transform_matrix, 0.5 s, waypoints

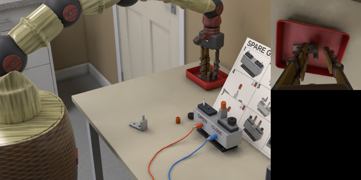R 754 390 41, -1 0 -100, 57 -82 0, 38. Base. Camera 308 -1229 871, 7 88 -47, 99 -11 -5
matrix: 0.818 0.575 -0.006 0.754 0.575 -0.818 -0.001 0.390 -0.005 -0.002 -1.000 0.041; gripper: 0.038
base: 0.000 0.000 0.000

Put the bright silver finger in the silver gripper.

matrix: 0.813 0.582 -0.007 0.737 0.582 -0.813 -0.002 0.374 -0.007 -0.002 -1.000 0.104
